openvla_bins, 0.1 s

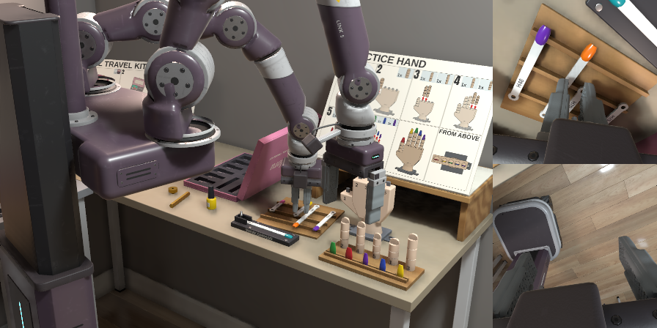R 185 74 1123, 0 93 37, 61 29 -74, 94. L 134 103 1544, 2 87 49, -98 -7 17, 16. Base. Camera 1494, -1 -93 -37

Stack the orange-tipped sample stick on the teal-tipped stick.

128 128 128 128 128 128 255 134 126 135 128 147 136 43 128 128 128
